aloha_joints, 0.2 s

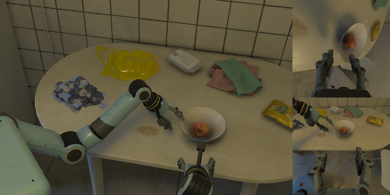R joints 39 14 110 51 -93 157, 599 -162 210, 55 62 -56, 74 -67 -1, 79. L joints 50 -13 79 2 -87 72, 711 89 118, 56 -26 -79, 72 -32 61, 47. Torso joints 321. Camera 15 -733 1234, 41 61 -68, 83 -55 1
[0.871, -0.219, 1.381, 0.043, -1.523, 1.259, 0.45, 0.682, 0.237, 1.915, 0.898, -1.629, 2.734, 0.76, 0.321]

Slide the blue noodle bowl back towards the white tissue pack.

[0.877, -0.218, 1.335, 0.043, -1.484, 1.259, 0.42, 0.682, 0.237, 1.913, 0.898, -1.628, 2.734, 0.76, 0.321]
